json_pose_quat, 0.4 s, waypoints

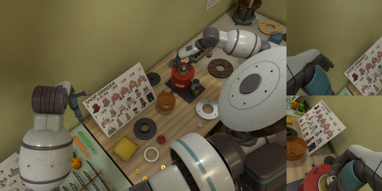R 664 -174 203, 1 1 -100, 56 83 2, 14, tips 21 41 153, 34 75 154, 9 76 155. L 517 480 509, 0 0 -100, -100 0 0, 119, tips 21 14 152, 30 -130 154, 6 -130 154. Base. Camera -4 361 1208, 51 -18 -85, -45 -89 -9
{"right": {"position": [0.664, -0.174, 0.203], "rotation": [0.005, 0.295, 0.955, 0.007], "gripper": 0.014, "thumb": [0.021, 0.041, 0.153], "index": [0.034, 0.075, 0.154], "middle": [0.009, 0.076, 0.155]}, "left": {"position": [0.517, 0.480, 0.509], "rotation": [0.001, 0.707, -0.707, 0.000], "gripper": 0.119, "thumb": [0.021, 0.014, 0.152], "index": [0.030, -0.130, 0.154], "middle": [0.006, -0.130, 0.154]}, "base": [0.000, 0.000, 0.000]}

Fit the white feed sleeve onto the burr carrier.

{"right": {"position": [0.664, -0.174, 0.190], "rotation": [0.006, 0.295, 0.955, 0.007], "gripper": 0.011, "thumb": [0.021, 0.042, 0.153], "middle": [0.009, 0.075, 0.155]}}
